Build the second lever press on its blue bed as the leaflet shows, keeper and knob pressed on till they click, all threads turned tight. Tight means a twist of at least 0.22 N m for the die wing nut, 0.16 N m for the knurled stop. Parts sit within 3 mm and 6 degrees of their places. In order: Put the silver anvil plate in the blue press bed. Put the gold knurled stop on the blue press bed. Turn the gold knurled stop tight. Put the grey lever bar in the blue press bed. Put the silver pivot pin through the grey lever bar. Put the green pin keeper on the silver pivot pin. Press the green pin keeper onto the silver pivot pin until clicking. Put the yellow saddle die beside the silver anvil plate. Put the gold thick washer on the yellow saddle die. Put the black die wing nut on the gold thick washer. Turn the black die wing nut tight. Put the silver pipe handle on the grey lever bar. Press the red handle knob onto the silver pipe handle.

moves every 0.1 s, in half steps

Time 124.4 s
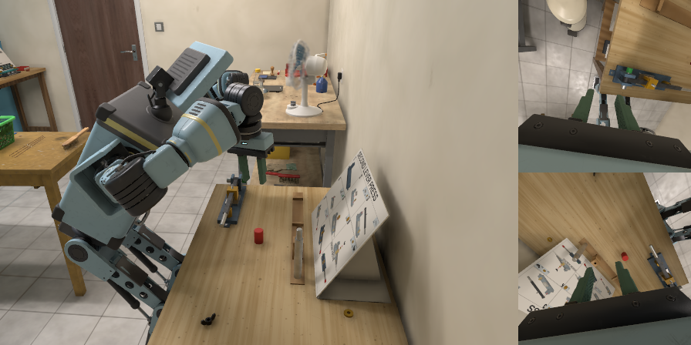C525 R496610465510599505413507550039e434590423 L479633614498598480491480402039e448606690

R547528403502508496500
R553536408504514492500
R558548416506520490500
R562558422508522488500
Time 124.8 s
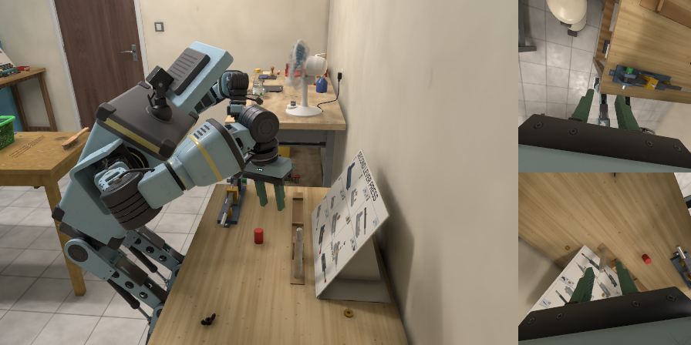C525 R508618446516598508420508559039e432596419 L479633614498598480491480402039e448606690

R564564430510522488500
R564570436510524488500
R566576444512524486500
R565580452512522486500e506526498
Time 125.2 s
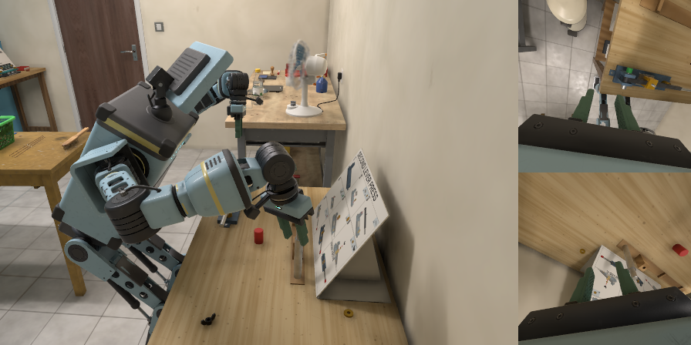C525 R521634433526596513432509573039e433603418 L479633614498598480491480402039e448606690

R565584458512522488500
R565584464512522488500
R563588472512522488500
R559584480512520490500
